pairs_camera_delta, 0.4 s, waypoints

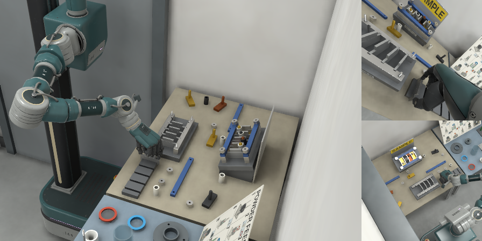R -113 122 1635, -5 78 62, 94 25 -24, 36, tips 14 12 124, 15 82 125, 6 44 74, -10 40 66, -21 39 59. Base. Camera 1170, 5 -78 -63

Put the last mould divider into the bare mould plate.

position x=+0 y=-1 z=+1 rotation rx=+0.0 ry=+0.1 rz=+0.0 grip=-10 thumb thumb_x=+1 thumb_y=+7 thumb_z=+0 index index_x=+0 index_y=-9 index_z=+0 middle middle_x=+0 middle_y=+1 middle_z=-1 ring ring_x=+0 ring_y=+0 ring_z=+0 little little_x=+0 little_y=+0 little_z=-1 | base forward=+0 left=+0 turn_left=+0.0
